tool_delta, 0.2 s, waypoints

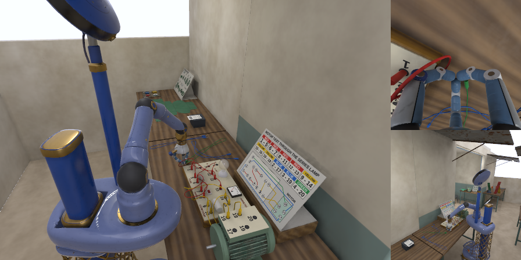R -79 863 1139, 0 100 0, -29 0 96, 5, tips 0 -10 132, 9 5 133, -9 5 132. Base. Camera 909, 0 48 88, 100 -1 0

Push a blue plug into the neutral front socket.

R540470500500501467499t500500500i500500500m500500500 B500499500
